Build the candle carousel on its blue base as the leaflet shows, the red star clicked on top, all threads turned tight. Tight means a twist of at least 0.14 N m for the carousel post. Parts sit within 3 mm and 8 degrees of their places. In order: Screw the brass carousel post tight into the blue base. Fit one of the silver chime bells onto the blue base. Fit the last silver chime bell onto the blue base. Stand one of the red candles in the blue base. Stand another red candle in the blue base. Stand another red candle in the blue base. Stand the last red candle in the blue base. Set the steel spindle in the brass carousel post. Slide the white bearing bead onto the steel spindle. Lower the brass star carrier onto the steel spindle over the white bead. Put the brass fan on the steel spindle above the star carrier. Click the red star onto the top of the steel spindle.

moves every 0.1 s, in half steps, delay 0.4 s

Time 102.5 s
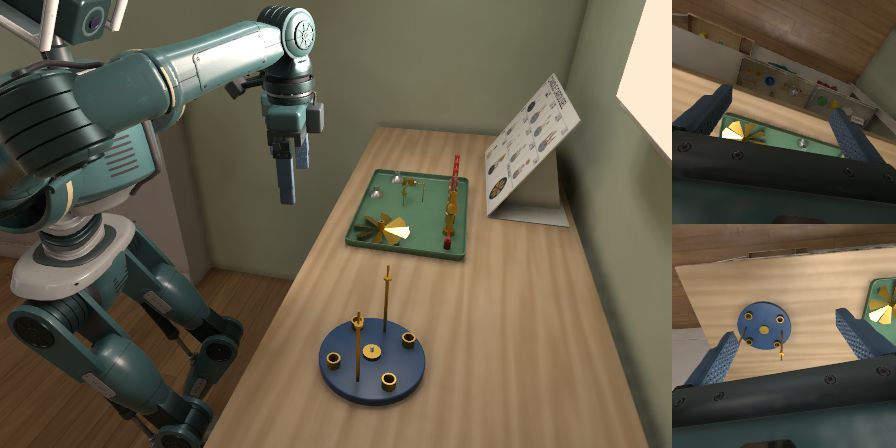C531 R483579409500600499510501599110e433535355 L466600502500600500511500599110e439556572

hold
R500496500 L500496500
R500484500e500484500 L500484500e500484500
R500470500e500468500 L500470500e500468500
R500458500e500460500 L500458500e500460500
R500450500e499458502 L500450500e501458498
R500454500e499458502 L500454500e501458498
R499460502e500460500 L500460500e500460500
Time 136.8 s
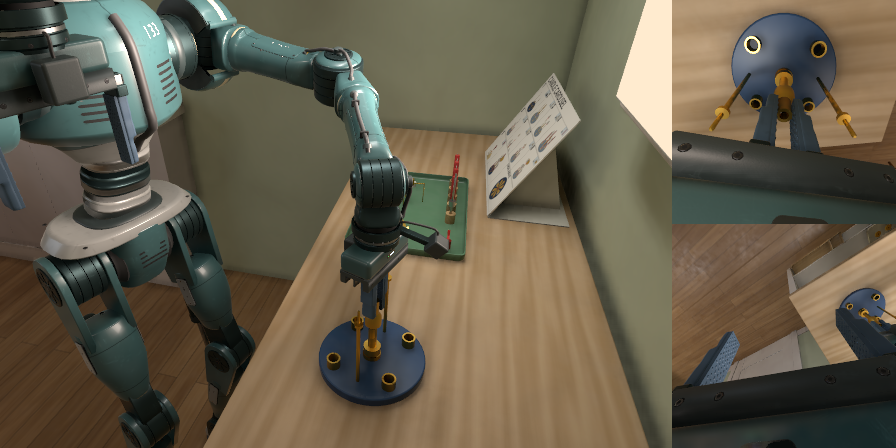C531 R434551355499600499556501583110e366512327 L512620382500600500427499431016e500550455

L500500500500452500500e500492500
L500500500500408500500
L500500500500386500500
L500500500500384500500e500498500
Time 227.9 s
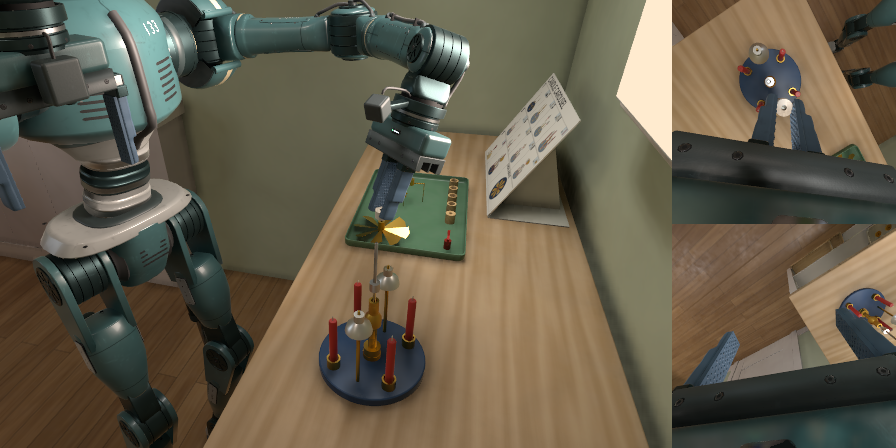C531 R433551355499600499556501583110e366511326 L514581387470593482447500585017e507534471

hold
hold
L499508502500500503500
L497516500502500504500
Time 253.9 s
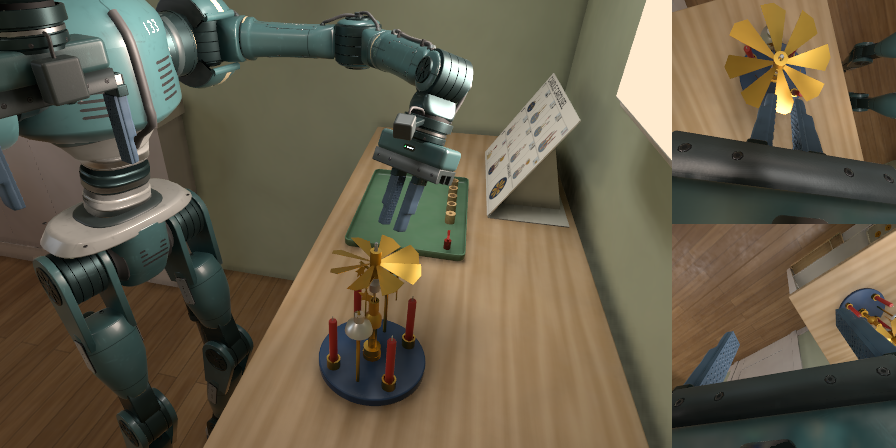C531 R433551355499600499556501583110e366511326 L520590395471592473428497570018e510540478

L549544583513482492500
L550546584513482492500e498504543
L550546584511482491500
L550544584511482491500
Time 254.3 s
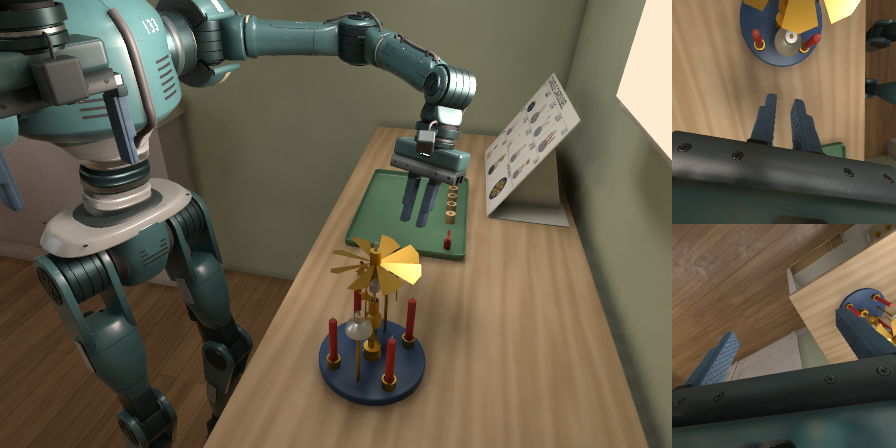C531 R433551355499600499556501583110e366511326 L533601416481596479418496557018e511541495

L549544585514482491500
L549544583514482491500
L550544581513482492500
L549544583513482492500e496508519
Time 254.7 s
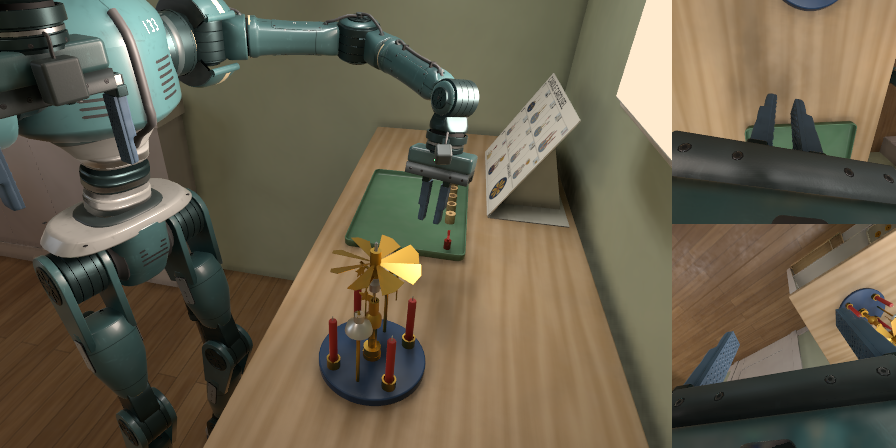C531 R433551355499600499556501583110e366510326 L542610432488598485411496546018e510542502

L541544572510484493500e498508513
L535544560510486493500e498514506
L522542538506492495500e498512499
L510536517e499510494
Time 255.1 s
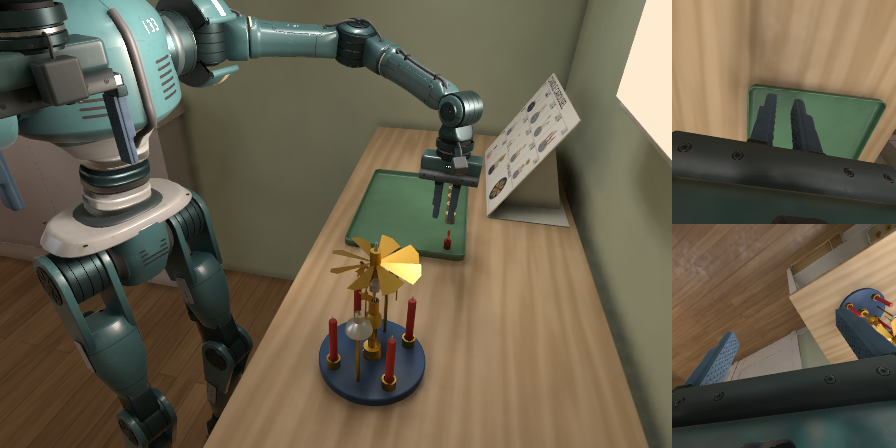C531 R433551355499600499556501583110e366511326 L553620451496600495406498533018e509546509

L504520505e501510496
hold
hold
hold
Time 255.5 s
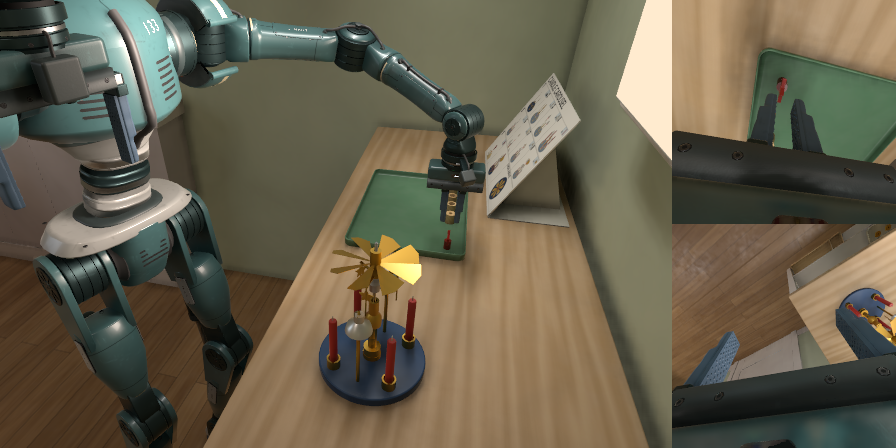C531 R434550355499600499556501583110e366511326 L560630462500600500403500525018e509548511

L501522498
L504544498499502502500
L501546498
L501536498
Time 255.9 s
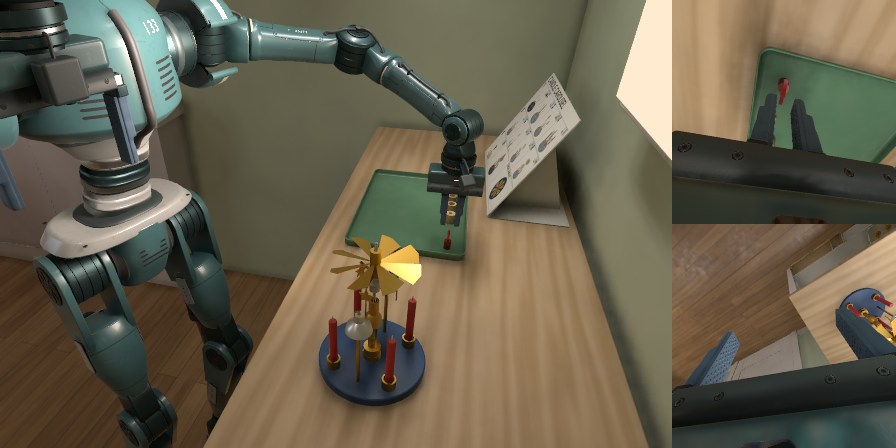C531 R433551355499600499556501583110e366511326 L560631462500600500403500525018e509549510

L500520500
hold
hold
L500500500500500500482
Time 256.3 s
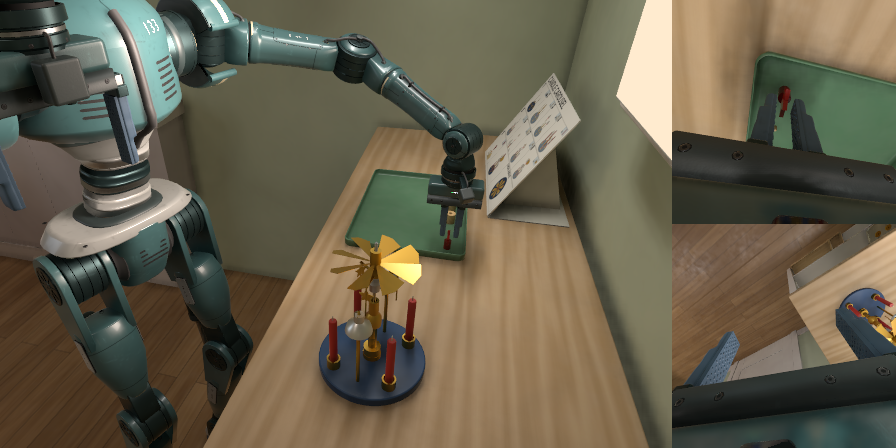C531 R434551355499600499556501583110e366511326 L560639462499600500403499526018e509553507

hold
hold
hold
hold
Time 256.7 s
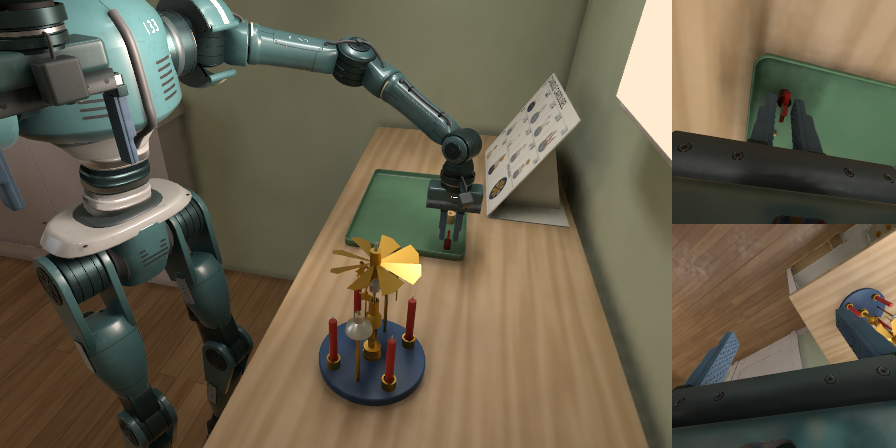C531 R433551355499600499556501583110e366511326 L560641462500600500403500526017e508555506

hold
L496472495
L491444486
L478430462500502500500
L465430440500504500500e506462495
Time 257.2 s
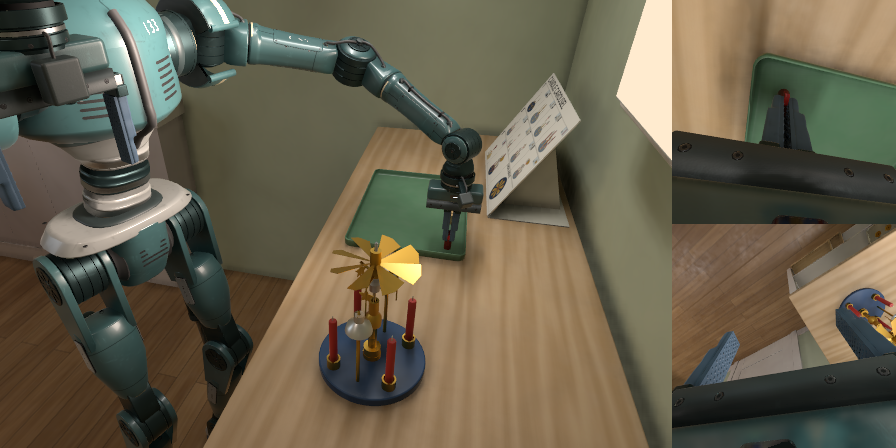C531 R433551355499600499556501583110e366511326 L560641462499600500403500526004e508555506

L457436427500506500500
L453440421500506500500
L453442421502504501500
L452442420500504500500
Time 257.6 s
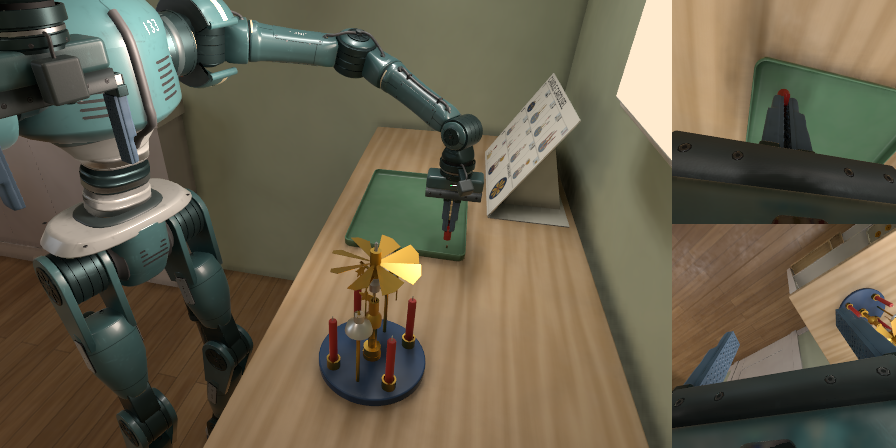C531 R433551355499600499556501583110e366511326 L558631458500600499404500526004e509550509

L452442420500506500500e505470459
L453440421499506502500
L453440421499506502500
L452442420500506500500
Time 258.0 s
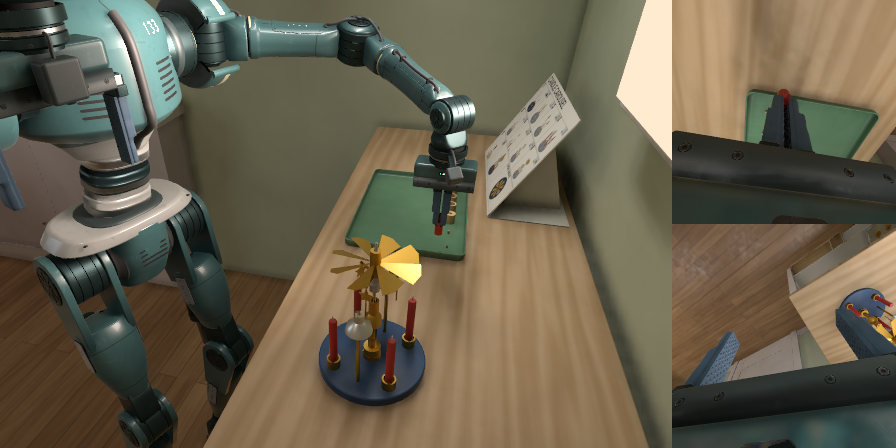C531 R433551355499600499556501583110e366511326 L547616439500600500405500531004e511542502

L453444421500506500500
L453440419500506500500e491468434
L453442421500504500500
L453442421500504500500
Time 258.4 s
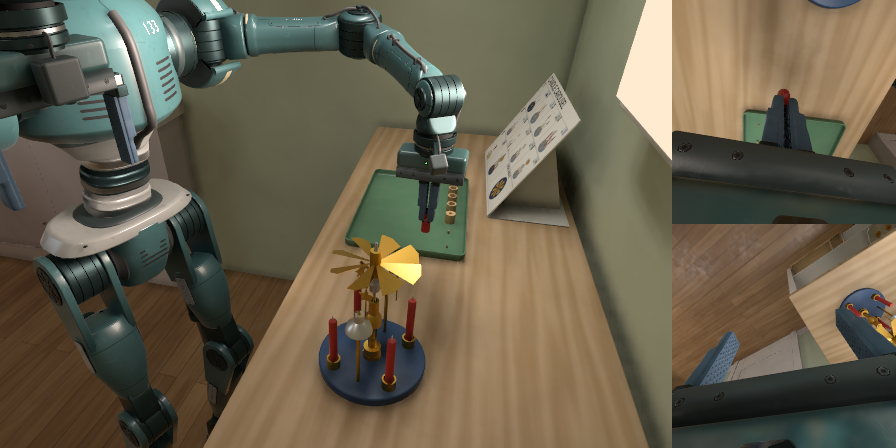C531 R433551355499600499556501583110e366511326 L537604423500600499406500535004e511537493

L452442420500506500500
L453444421500506500500
L457448427500506500500
L461460434498506499500e469478438
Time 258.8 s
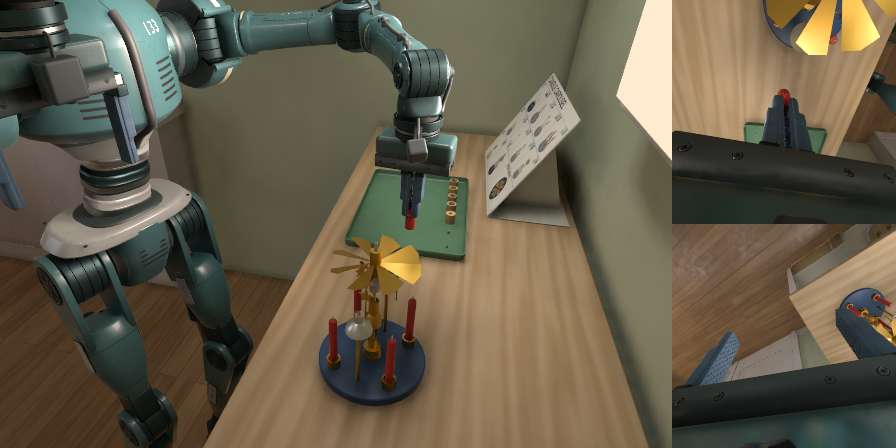C531 R433551355499600499556501583110e366511326 L527591406500600500408500538004e509531479

L471490454e478488459
L486516475
L495518489499500502500
hold
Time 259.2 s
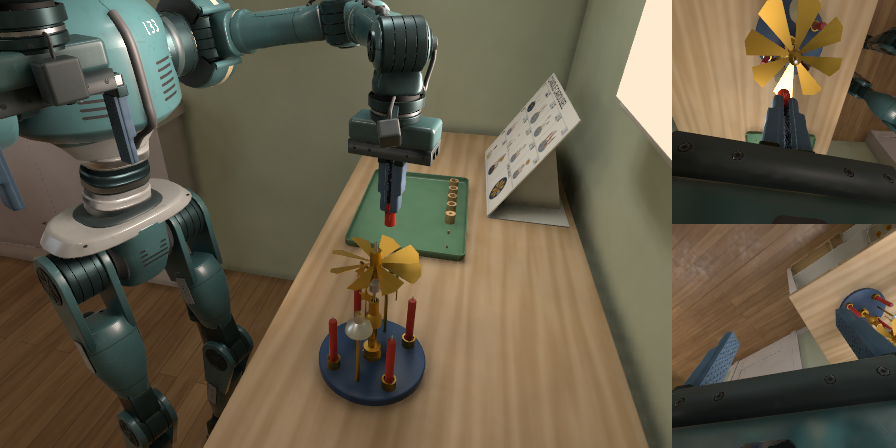C531 R433551355499600499556501583110e366511326 L516577387500600500410500543004e502525459

hold
L500500503
hold
L500502500
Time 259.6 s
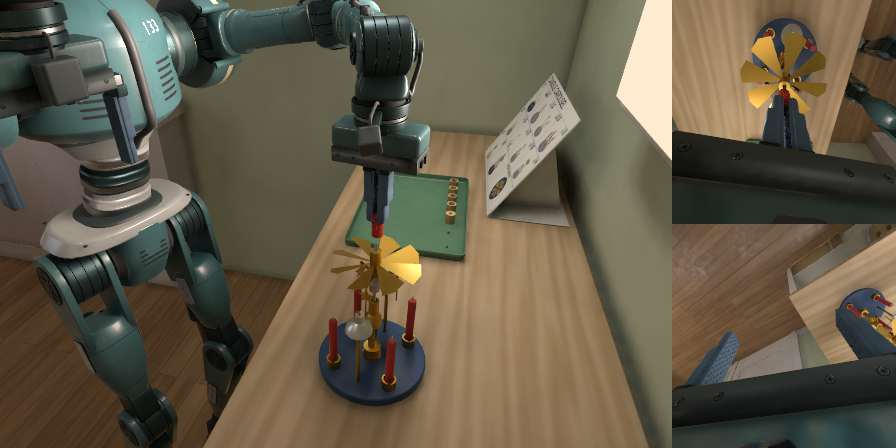C531 R434551355499600499556501583110e366511326 L513579382500600499410500544004e500526456

L500508500502498501500
L499516502502496501500
L499518502500496500500
L500518500
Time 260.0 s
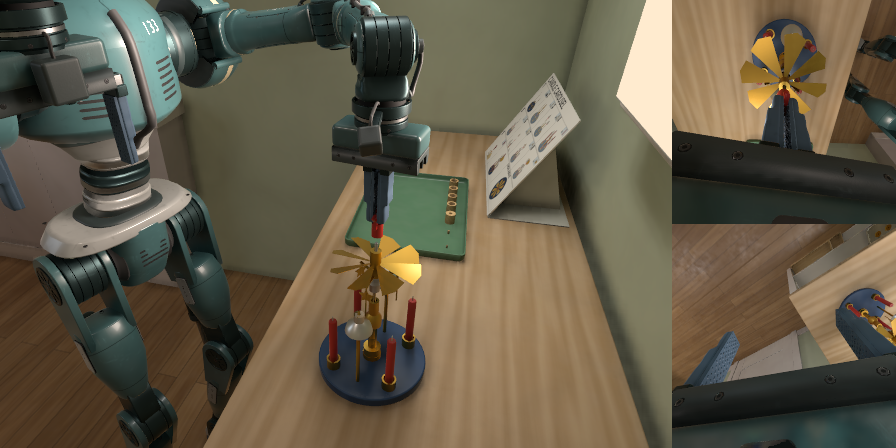C531 R433551355499600499556501583110e366511326 L513579382500600499410500544004e500526457

L502516501
L502514501
L500512503
L499512502
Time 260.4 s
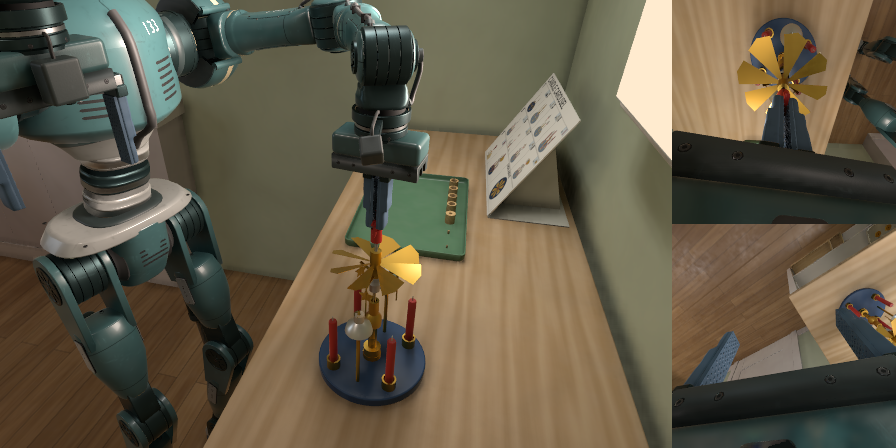C531 R433551355499600499556501583110e366511326 L512582382500600500409500542004e501528457

L500516500
L503520500
L503524500
L502528501
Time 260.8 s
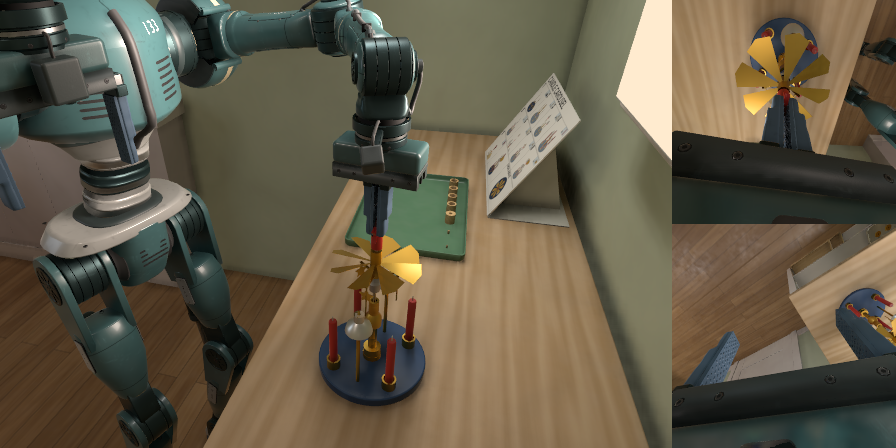C531 R433551355499600499556501583110e366511326 L512584382500600499409500542004e501529457

hold
L502530501
hold
hold
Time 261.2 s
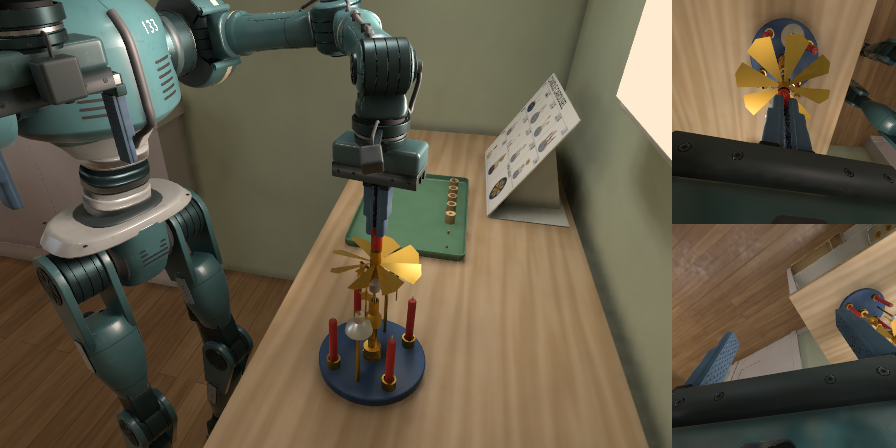C531 R433551355500600499556501583110e366511326 L512584382500600499409500542004e501529457

L502520501
L500514503
L502508501
L502502501
L502500501
